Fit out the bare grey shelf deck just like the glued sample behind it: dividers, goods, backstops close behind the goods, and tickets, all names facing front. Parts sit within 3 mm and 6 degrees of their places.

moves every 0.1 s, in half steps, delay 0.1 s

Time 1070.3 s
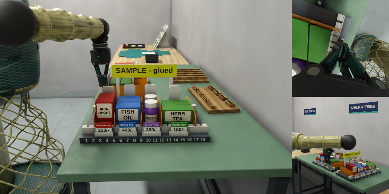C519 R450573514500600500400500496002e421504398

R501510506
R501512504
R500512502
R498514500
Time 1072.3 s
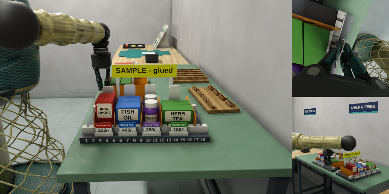C519 R450576515500600500400500497013e422506399

R498408502500500500540
R490402501500500500540
R480412501500500502540e493478495
R476434500500500502540e496490499
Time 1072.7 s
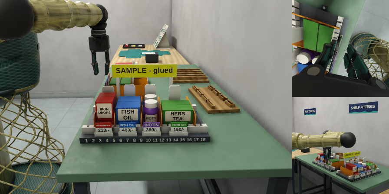C519 R449557515501600500400501497047e420500398

R478458501500500502525
R486480500
hold
hold
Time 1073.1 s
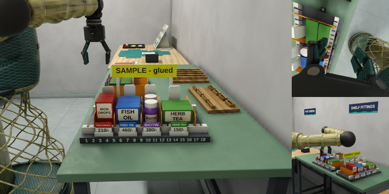C519 R445549515500600500400500497080e419498397

R500500502
hold
hold
hold
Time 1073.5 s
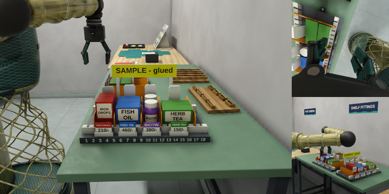C519 R445550515500600500400500497080e419498398

hold
hold
hold
hold
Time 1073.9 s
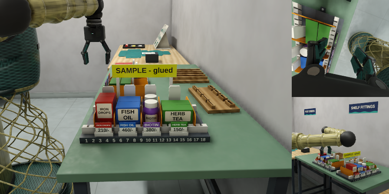C519 R445550515500600500400500497080e419498398

done
